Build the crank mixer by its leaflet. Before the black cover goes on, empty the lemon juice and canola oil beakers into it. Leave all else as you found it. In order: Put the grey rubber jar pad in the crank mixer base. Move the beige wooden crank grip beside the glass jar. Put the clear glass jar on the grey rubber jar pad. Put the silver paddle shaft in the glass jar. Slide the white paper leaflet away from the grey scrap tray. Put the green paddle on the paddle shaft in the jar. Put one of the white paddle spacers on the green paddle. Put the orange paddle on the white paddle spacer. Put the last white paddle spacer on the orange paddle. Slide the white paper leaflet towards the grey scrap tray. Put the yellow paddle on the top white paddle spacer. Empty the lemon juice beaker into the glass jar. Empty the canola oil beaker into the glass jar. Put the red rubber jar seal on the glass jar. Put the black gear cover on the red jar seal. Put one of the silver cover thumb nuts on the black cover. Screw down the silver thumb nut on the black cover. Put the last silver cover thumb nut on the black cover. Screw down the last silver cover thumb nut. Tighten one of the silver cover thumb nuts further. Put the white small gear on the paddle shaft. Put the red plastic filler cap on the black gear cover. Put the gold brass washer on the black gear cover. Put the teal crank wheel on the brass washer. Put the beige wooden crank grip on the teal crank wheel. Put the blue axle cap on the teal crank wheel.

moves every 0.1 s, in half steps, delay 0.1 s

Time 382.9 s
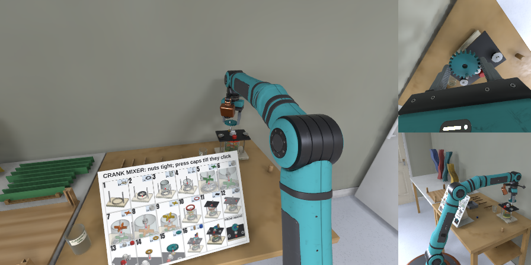C528 R543604475500600500590500457069

hold
R501514497501502502500
R501530497
R501540497
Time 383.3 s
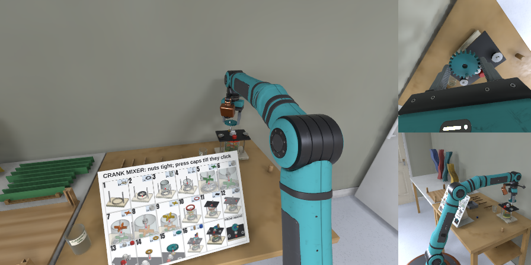C528 R543604475500600500590500457069

R501538497500502500500
R501538497
R501538497
R501530497
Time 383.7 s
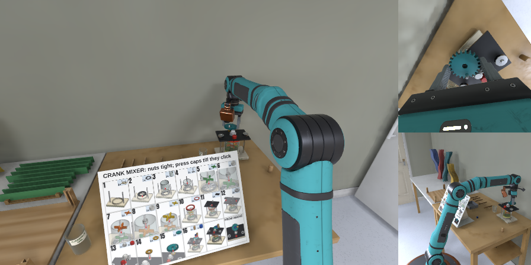C528 R543611475500600500590500456069

hold
hold
hold
hold
